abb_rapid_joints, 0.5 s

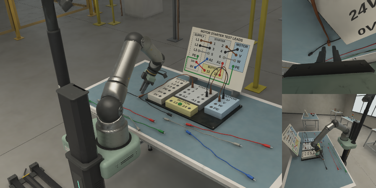R joints -25 56 -4 77 30 69 39, 527 299 889, -42 28 -86, -56 -83 0, 20. Torso joints 565. Base. Camera -709 -1002 1888, 60 63 -49, 70 -71 -7
MoveAbsJ [-24.8,56.0,-4.3,76.6,30.4,69.0,39.1], vmax, fine, tool0;
g_MoveTo 19.8;
Set_torso [565.2];
Set_base [0.0,0.0,0.0];

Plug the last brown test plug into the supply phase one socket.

MoveAbsJ [-24.7,58.2,-3.6,77.0,31.2,66.9,38.2], vmax, fine, tool0;
Set_base [0.0,0.1,0.0];
